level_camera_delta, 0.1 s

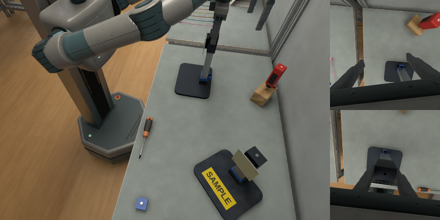R 221 556 773, 0 100 0, -20 0 -98, 58. L 415 528 872, 0 100 0, 3 0 -100, 128. Base. Camera 850, 1 83 56, 100 -1 0

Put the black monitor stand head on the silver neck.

R500518499500500500490 L500500500
